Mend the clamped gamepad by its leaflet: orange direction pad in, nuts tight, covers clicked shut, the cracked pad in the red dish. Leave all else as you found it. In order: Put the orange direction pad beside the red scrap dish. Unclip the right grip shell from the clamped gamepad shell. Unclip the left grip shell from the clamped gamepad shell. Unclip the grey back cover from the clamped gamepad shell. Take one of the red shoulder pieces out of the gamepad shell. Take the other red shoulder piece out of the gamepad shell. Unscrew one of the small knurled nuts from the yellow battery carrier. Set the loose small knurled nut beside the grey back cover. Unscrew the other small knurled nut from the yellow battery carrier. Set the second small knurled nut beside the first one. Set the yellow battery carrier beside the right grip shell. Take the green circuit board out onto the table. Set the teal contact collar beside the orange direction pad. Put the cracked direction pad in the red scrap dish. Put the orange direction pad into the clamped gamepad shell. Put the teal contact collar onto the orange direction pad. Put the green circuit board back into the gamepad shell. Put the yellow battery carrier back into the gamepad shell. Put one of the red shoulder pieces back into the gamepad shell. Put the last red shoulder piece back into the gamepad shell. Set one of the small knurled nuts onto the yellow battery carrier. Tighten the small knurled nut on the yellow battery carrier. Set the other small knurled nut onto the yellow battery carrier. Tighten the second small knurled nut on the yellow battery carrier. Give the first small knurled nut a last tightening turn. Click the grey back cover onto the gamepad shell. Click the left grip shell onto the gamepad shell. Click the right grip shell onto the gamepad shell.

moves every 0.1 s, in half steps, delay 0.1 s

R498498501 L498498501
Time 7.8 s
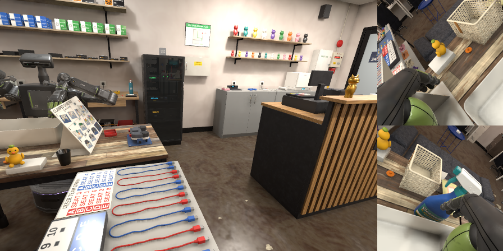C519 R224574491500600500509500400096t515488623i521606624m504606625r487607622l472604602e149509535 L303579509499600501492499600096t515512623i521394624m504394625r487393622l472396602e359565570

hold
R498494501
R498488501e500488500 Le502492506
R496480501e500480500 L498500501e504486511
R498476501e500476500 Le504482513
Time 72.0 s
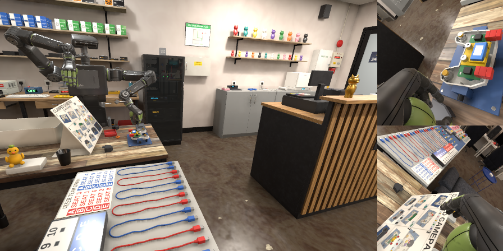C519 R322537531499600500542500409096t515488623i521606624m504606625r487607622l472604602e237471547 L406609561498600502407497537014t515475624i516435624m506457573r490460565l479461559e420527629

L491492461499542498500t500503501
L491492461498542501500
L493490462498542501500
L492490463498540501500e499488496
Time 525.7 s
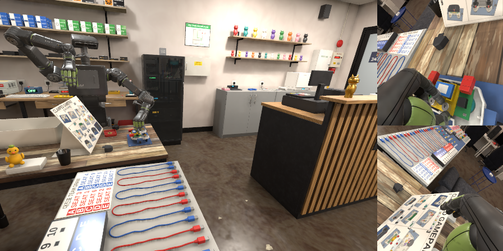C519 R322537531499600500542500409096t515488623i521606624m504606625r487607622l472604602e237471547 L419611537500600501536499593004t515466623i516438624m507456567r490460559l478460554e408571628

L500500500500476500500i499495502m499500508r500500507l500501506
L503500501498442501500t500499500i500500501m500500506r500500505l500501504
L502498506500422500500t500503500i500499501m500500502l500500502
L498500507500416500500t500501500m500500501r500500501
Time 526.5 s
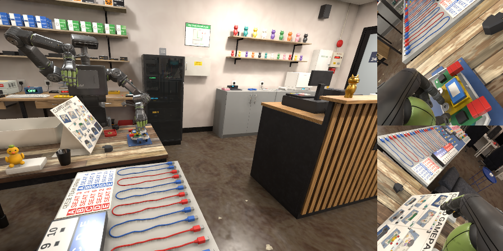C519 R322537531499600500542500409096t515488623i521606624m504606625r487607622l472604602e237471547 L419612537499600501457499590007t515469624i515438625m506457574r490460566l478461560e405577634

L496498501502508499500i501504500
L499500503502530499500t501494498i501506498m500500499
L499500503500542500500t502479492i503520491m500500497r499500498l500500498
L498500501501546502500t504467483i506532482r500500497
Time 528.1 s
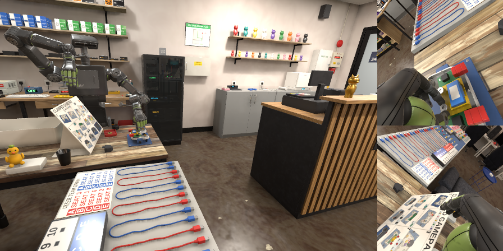C519 R322537531499600500542500409096t515488623i521606624m504606625r487607622l472604602e237471547 L418612537499600501447499585001t515465623i516441624m506456572r490459564l479461558e404578633

L498498501500542500500t506464480m500500497r500500497l500500498
L497498499500546500500t505464481m500500497l500500498
L496498499500548500500m500500497r500500497l500500498
L496498499500546500500t502468484i507531483m500500498l500500498
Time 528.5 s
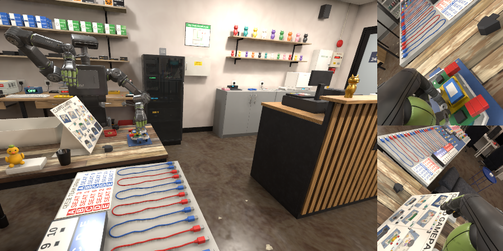C519 R322537531499600500542500409096t515488623i521606624m504606625r487607622l472604602e237471547 L419612537500600501473499596000t518464623i516442624m507456568r490460560l479460555e406575635

L496498499500532500500t500485494i503515494m500500499r500500499l500499500
Lt497501500i500499500m500500501r500500502l500500501
Lt497503500i500497500m500500502r500500502
L494498500501498502500t497503500i500497500
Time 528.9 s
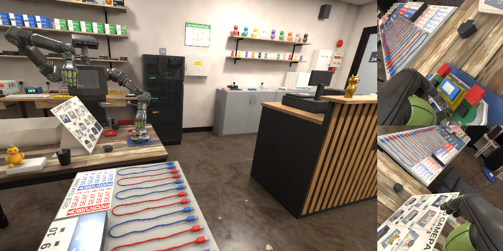C519 R322537531499600500542501409096t515488623i521606624m504606625r487607622l472604602e237471547 L419612537500600501495499600001t521464623i516441624m507456567r490460559l479460554e408572634

hold
hold
hold
hold
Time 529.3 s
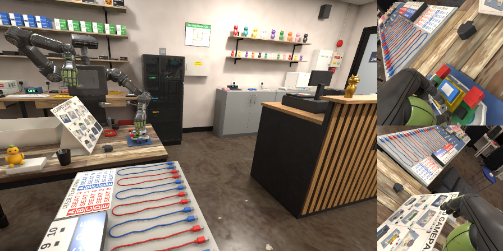C519 R322537531499600500542500409096t515488623i521606624m504606625r487607622l472604602e237471547 L418612537499600501495499600005t519467623i516439624m507456568r491460561l479460555e408573634

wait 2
Lt496502501i499496501m499500506r500500505l500501505
Lt497497500i500502500m500501505l500500504
Lt498491497i501507498m500500501r499499501l500500501
Lt499503500i499497501m500500502r499500502l500500502
Lt499505501
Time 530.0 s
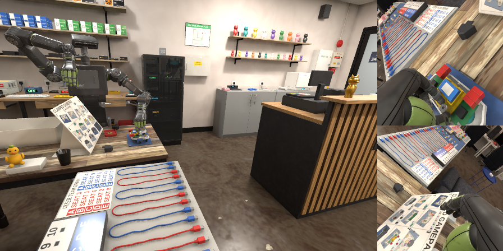C519 R322537531499600500542500409096t515488623i521606624m504606625r487607622l472604602e237471547 L418612537499600501495499600004t516466624i516439624m507457573r490460565l478461558e408573634

Lt499506501i498494502m500500502r500500502l501500502
Lt500503501
Lt500501500i499496501
Lt500499500i499496501
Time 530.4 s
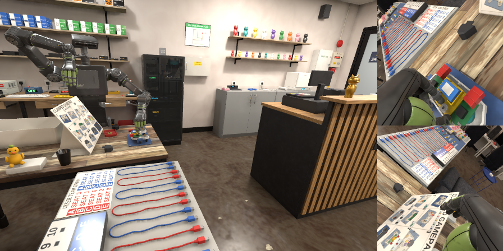C519 R322537531499600500542500409096t515488623i521606624m504606625r487607622l472604602e237471547 L418612537499600501495499600011t515472624i515436625m507457574r490460566l479461560e408572634

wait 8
Li499497500
hold
hold
hold
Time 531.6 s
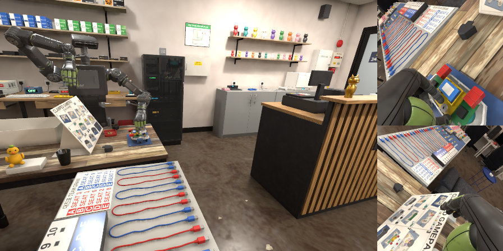C519 R322537531499600500542500409096t515488623i521606624m504606625r487607622l472604602e237471547 L419612537499600501495499600010t515471624i515435625m507456574r490460566l479461560e408572634

L496500501
hold
hold
Li499498500
hold
Li500499500
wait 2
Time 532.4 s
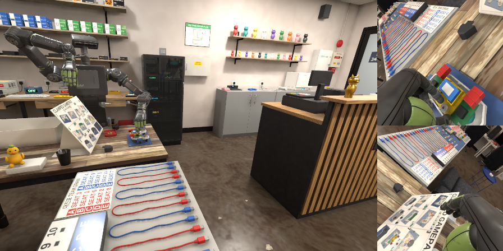C519 R322537531499600500542500409096t515488623i521606624m504606625r487607622l472604602e237471547 L418612537499600501495499600010t515471624i515435625m507456574r490460566l479461560e408572634

hold
hold
hold
Li500500501
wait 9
Li500500499
hold
hold
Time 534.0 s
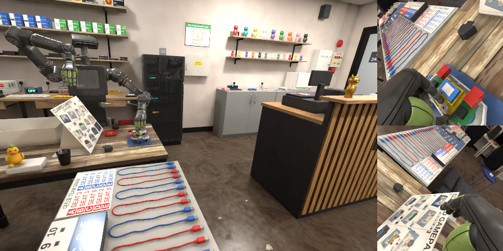C519 R322537531499600500542500409096t515488623i521606624m504606625r487607622l472604602e237471547 L418612537499600501495499600010t515471624i515435626m507456574r490460566l479461560e408572634

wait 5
Li500500501
hold
hold
hold
hold
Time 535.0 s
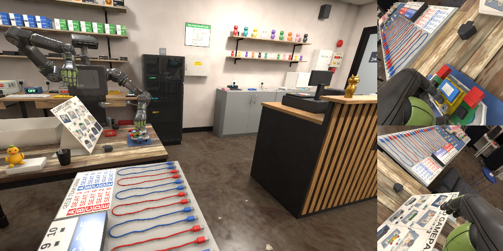C519 R322537531499600500542500409096t515488623i521606624m504606625r487607622l472604602e237471547 L418612537499600501495499600010t515471624i515436626m507456574r490460566l479461560e408572634

hold
hold
hold
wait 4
Li500500499
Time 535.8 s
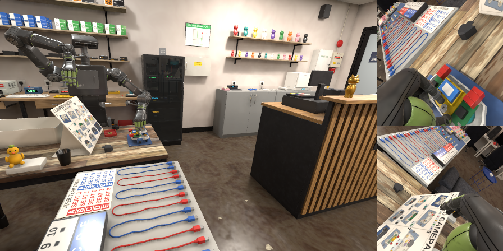C519 R322537531499600500542500409096t515488623i521606624m504606625r487607622l472604602e237471547 L418612537499600501495499600010t515471624i515436626m507456574r490460566l479461560e408572634

hold
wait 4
Li500500501
hold
hold
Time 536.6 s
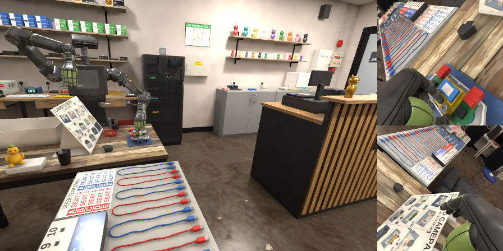C519 R322537531499600500542500409096t515488623i521606624m504606625r487607622l472604602e237471547 L418612537499600501495499600010t515471624i515436625m507456574r490460566l479461560e408573634

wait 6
Li499499500
hold
hold
hold
hold
hold
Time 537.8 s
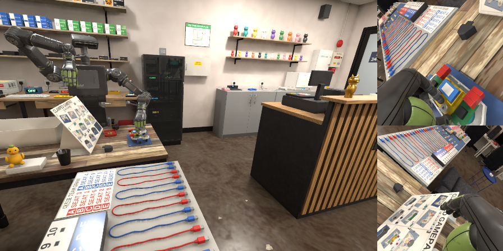C519 R322537531499600500542500409096t515488623i521606624m504606625r487607622l472604602e237471547 L418612537499600501495499600010t515471624i515436625m507456574r490460566l479461560e408573634

hold
hold
hold
hold
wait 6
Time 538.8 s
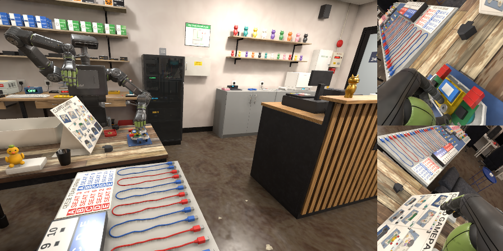C519 R322537531499600500542500409096t515488623i521606624m504606625r487607622l472604602e237471547 L418612537499600501495499600010t515471624i515436625m507456574r490460566l479461560e408573634

hold
L498500501499512498500
L498500501499520498500t500495500i500505500
L498500501500516500500i501505500
Lt500495500i501506500
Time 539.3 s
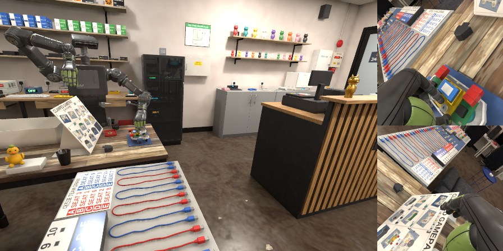C519 R322537531499600500542500409096t515488623i521606624m504606625r487607622l472604602e237471547 L418612537500600500502500600009t515470624i515436626m507456574r490460566l479461560e408572634

Lt501497499i501505499
Lt502484494i503517493m500500498r500500498l500500498
Lt504470486i506529485m500500497r500500497
L496500501502498499500t505465483i507534481m500500497l501500497
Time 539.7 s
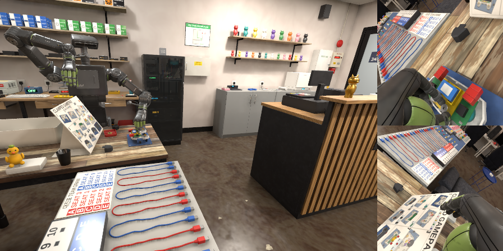C519 R322537531499600500542500409096t515488623i521606624m504606625r487607622l472604602e237471547 L418612537499600500505500600003t515466624i516441625m507456574r490460566l479461559e408572634

L496498501502486499500t505464481i507535480m500500497r500500497
L494498502500474500500t505464481i507535479m500500497r500500497l501499497
L494498502500470500500i508535479m500500497
L494498502500468500500t507466482i507534480m500500497r500500497l500500498
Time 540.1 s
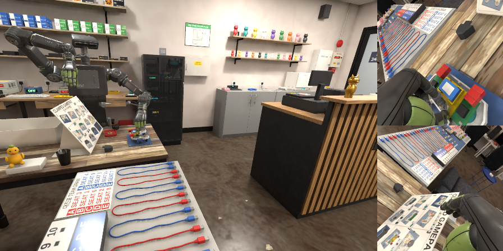C519 R322537531499600500542501409096t515488623i521606624m504606625r487607622l472604602e237471547 L419612537500600501495499600000t513463623i516443624m507456570r490460562l479461556e408572634

L494498502500468500500t508469484i506532482m500500497l500500498
L494498502500468500500t509471486i506529485m500500497r500499497l500500498
L494498502502466499500t510473487i505527486m500500497l500499498
L494498502502466499500t511475489i505526488m500500497r500499498l500499498
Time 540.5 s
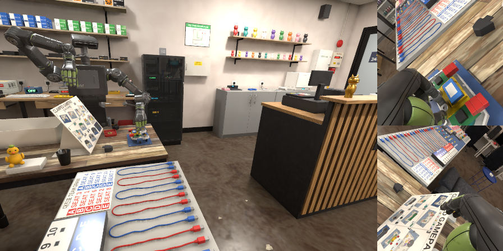C519 R322537531499600500542500409096t515488623i521606624m504606625r487607622l472604602e237471547 L419612537499600500472499596000t510462623i517443624m507456566r490460559l479460553e407575635

L494498502500468500500t511476490i504524489m500499498r500499498
L494498502500468500500t512477490i504523489m500499498l500499499
L494498502502466499500t513479491i504521490r499499499
L494496502502468499500t510485495i502516494
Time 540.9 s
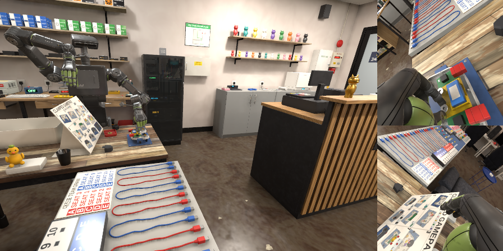C519 R322537531499600500542500409096t515488623i521606624m504606625r487607622l472604602e237471547 L419612537499600501449499586000t509462622i517443625m507455563r490458557l478459551e404577633

L494496502500480500500t504495499i500506498m500500501r500500501
L494496502t500501500i500499500r501500500l500501500
Lt501503500i500497500
Lt501504500i500497500
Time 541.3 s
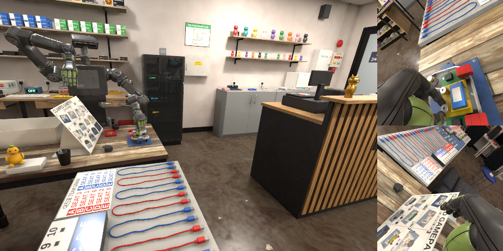C519 R322537531499600500542501409096t515488623i521606624m504606625r487607622l472604602e237471547 L419612537499600501437499578000t508463623i516442625m507455563r490458557l478459551e403579631

hold
L500498500500506500500i500499500
L505498503500540500500t500501500
L508498504500578500500
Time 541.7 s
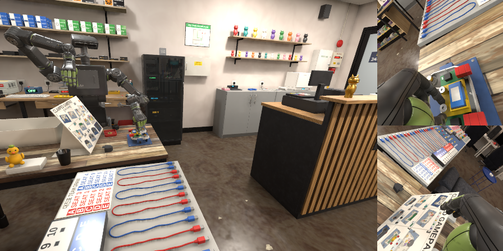C519 R322537531499600500542500409096t515488623i521606624m504606625r487607622l472604602e237471547 L418612537499600501438498579005t509466622i516439625m507455564r491458556l478459551e403579631

L501500502500594500500i500499500
L493500498500590500500t506499502i499502501m499501511r499502510l501502508
L493500498498558501500
L494500500t505498501i499497500
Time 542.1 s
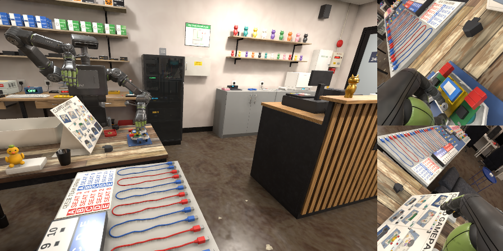C519 R322537532499600500542500409096t515488623i521606624m504606625r487607622l472604602e237471547 L419612537500600501495499600005t510467623i516439625m507456566r491459558l478460553e408572634

Lt503497499i501503498m500500502
L494500502t503485495i503516494m500500498r500499498l500499499
Lt504473488i505529487m500500497r500500497l501500497
L496498501500498500500t506464481i508537479m500500497
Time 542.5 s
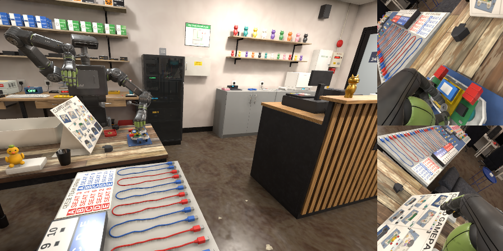C519 R322537531499600500542501409096t515488623i521606624m504606625r487607622l472604602e237471547 L419612537500600500505500600002t514465624i516440625m506456574r490460566l479461559e409571634

L494498502500488500500i507536479m500500497r500500497l501499497
L492498503502474499500t506465481m500500497r500500497l501499497
L492498503502468499500m500500497
L492498501500468500500m500500497r500500497l500500498
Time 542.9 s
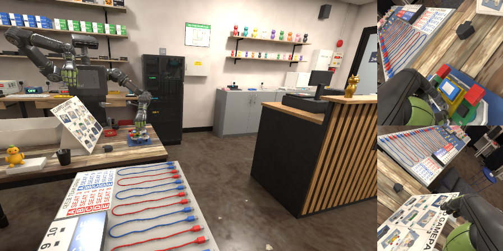C519 R322537531499600500542501409096t515488623i521606624m504606625r487607622l472604602e237471547 L419612537500600501495499600000t513462623i516443624m506456570r490460562l479460555e408572635

L494498500500468500500t508468483i507533481m500500497l500500498
L494498502500466500500t509469484i506531483m500500497r500499497
L494498502500466500500t510471485i506529484m500500497l500499498
L494496502500466500500t511473487i506528486m500500497r500499498
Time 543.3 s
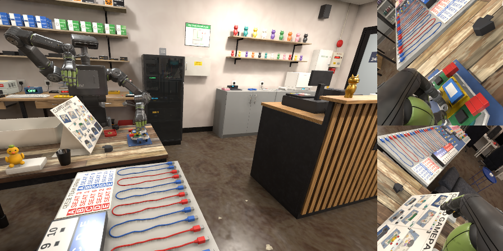C519 R322537531499600500542500409096t515488623i521606624m504606625r487607622l472604602e237471547 L419612537500600501471499596000t510462622i516443624m506456566r490460559l479460553e407574635

L494496502500466500500i505527487
L494496502500468500500t512475488i505526487m500499498r500499499l500499499
L494496502502468499500t513476489i505524488
L494496502502468499500t510482493i503518492
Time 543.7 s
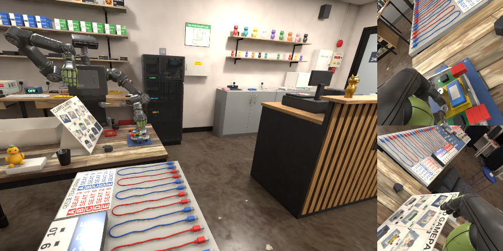C519 R322537531499600500542501409096t515488623i521606624m504606625r487607622l472604602e237471547 L419612537500600501449499586000t508461622i516443624m506455563r490459557l478459551e405577633

L494496502500480500500t504494499i501506498m500501500
Lt500502500i500499500m500501501r500501500l500501501
L489496499500498500500t499506500i500496500
L491496499i500497500
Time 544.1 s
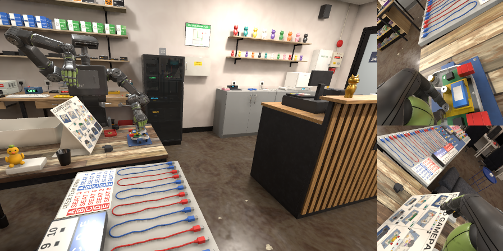C519 R322537532499600500542500409096t515488623i521606624m504606625r487607622l472604602e237471547 L419612538500600501437499578000t509460622i516443625m506455563r490459557l478459551e403578631

hold
hold
hold
Lt500501501
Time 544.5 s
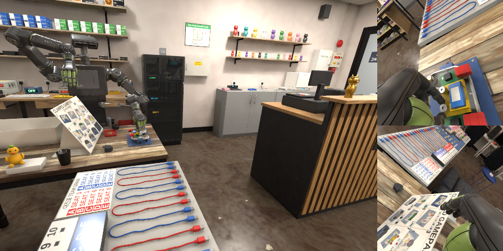C519 R322537531499600500542500409096t515488623i521606624m504606625r487607622l472604602e237471547 L418612537500600502437498578003t508465621i516439625m506456564r490459557l478459551e403578631

Li499501500
hold
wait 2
L503498503500540500500t500501499i500499499
L508498504501580502500t500501500
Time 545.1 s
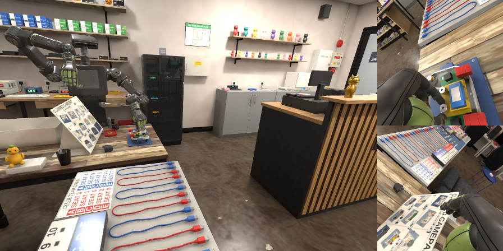C519 R322537531499600500542500409096t515488623i521606624m504606625r487607622l472604602e237471547 L418612537500600502437499578004t508466622i515439625m506456564r490459557l478459551e403578631

L510498503501592502500t500501500
L504498499498592501500t507502502i500499501m500501511r500500509l501502508
L497498497498592501500t507500501m500501510
L492498496498590501500t506494499i501505499m500500505r500500505l501500504
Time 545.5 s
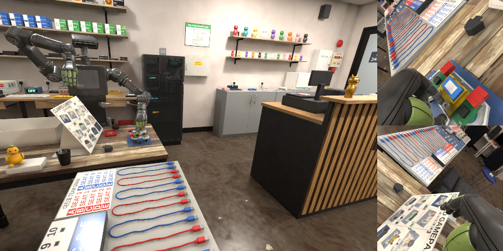C519 R322537531499600500542500409096t515488623i521606624m504606625r487607622l472604602e237471547 L420612537500600502495498600006t509468623i516438624m506456566r490460558l478460553e409572634

L491498499498560501500t503488497i502511497m500500497r500500497l501499498
L492498501500518500500t502487496i502512496m500500497r500500497
L494498502500466500500t502489497m500500497r500500497l500500498e491522516
L495498504500426500500t502489497m500500497r500500497l500500498e474550528
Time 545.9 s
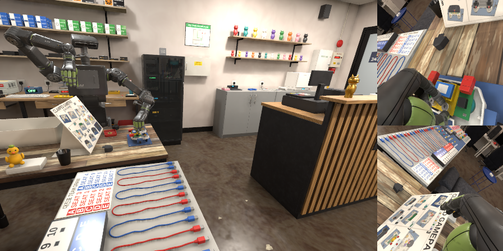C519 R322537531499600500542501409096t515488623i521606624m504606625r487607622l472604602e237471547 L419612536500600501536500593001t514465623i516441624m507457569r491460562l479460556e409569629

L494496506499406498500l500500498
L493496504499400498500t503489497i501510497m500500497r500500497l500499498e470540510
L494496502499398498500t505490497i501511496m500500497l500499498
L494496502499396498500t506492498
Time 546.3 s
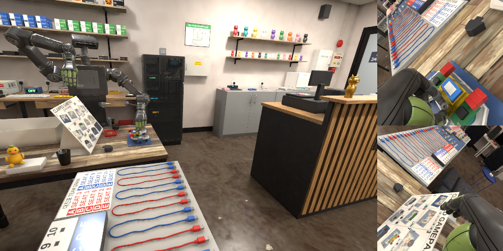C519 R322537531499600500542500409096t515488623i521606624m504606625r487607622l472604602e237471547 L419612537499600502475498597000t512462622i516441624m507457566r491460559l479460554e404578633

L497496503499426498500t504497499i501505499m499500500
Lt501502500i500498500m500500502r500500501l500501501
L498494501500524500500t501504500i500496500
L502496499498570501500i500497500
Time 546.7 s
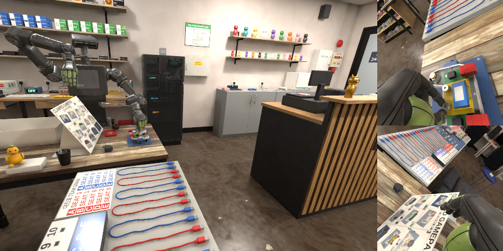C519 R322537531499600500542501409096t515488623i521606624m504606625r487607622l472604602e237471547 L419612538499600502431498573000t511461622i516442624m506457565r491460558l479460552e398583629

L504498499498594501500
L503496497498598501500t502503502i499495502m500500503r500500502l500500502
L498496494498598501500t503502502i499497501m499500508r499500507l500501506
L492498496500600500500t503495500i500504499m500500505r499500505l501500504
